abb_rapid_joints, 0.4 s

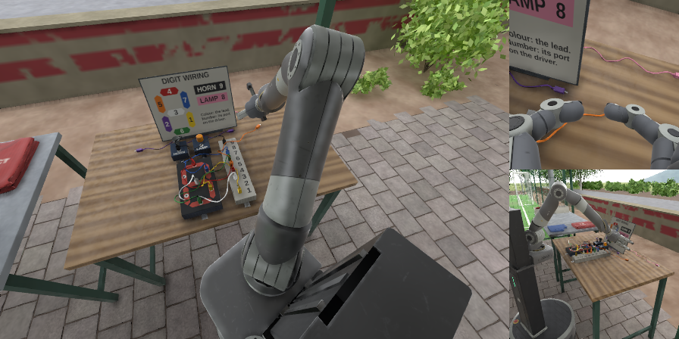R joints 63 31 25 108 70 11 -20, 632 -402 950, 69 -18 -70, -18 -98 8, 24, tips 0 -25 158, 30 124 157, 0 23 160, -30 125 157. Torso joints 697. Base. Head -40 53. Camera -4 109 1558, 46 -39 -80, -65 -76 0
MoveAbsJ [63.1,30.9,25.0,108.2,70.3,11.1,-19.7], vmax, fine, tool0;
g_MoveTo 24.5;
Set_thumb [0.0,-25.0,157.9];
Set_index [30.3,124.3,156.6];
Set_middle [0.0,22.8,160.3];
Set_ring [-30.3,124.8,156.9];
Set_torso [697.3];
Set_base [0.0,0.0,0.0];
Set_head [-40.5,52.9];

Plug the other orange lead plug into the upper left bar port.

MoveAbsJ [74.4,38.1,45.1,109.6,74.0,-15.0,-7.7], vmax, fine, tool0;
Set_thumb [0.0,-25.2,158.1];
Set_middle [0.0,23.1,160.4];
Set_ring [-30.3,124.5,156.8];
